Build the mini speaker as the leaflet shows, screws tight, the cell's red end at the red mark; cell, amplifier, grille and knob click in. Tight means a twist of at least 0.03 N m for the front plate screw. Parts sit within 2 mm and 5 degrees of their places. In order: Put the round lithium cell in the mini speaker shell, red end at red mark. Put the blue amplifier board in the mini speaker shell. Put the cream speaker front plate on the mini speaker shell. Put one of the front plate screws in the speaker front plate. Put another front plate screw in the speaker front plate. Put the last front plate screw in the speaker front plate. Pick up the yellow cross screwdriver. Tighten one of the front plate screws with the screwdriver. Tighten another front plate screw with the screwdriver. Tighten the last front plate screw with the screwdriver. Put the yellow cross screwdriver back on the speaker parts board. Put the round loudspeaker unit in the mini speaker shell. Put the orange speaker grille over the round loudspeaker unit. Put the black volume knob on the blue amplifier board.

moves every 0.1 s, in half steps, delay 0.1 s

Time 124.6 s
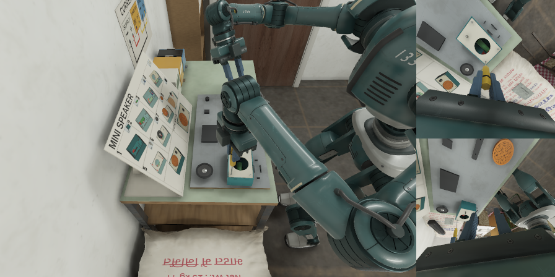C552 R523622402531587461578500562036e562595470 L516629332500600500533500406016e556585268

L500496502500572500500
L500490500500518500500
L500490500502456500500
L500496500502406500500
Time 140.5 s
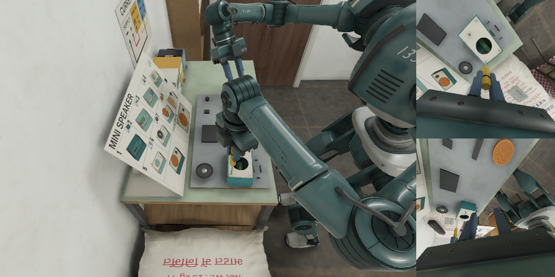C552 R523622402531587461578500562036e563594470 L516629332500600500533500406016e556583268

L500496500500572500500
L500490500500518500500
L500490500500454500500
L500494502500406500500e500490498
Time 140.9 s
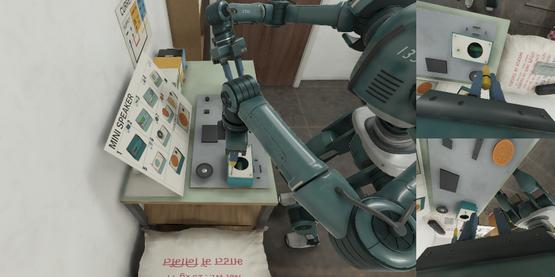C552 R523622402531587461578500562036e563594470 L516628332500600500493500400016e556583268

L500500502502384500500
L500498500502382500500
L500498498502380500500
L500500500500380500500
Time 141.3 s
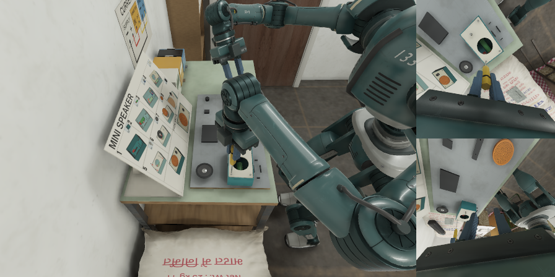C552 R523622402531587461578500562036e562595470 L516627332500600500564500423016e556582268

L500502500500382500500
L500500500500380500500
L500500500502380500500
L500500500502380500500
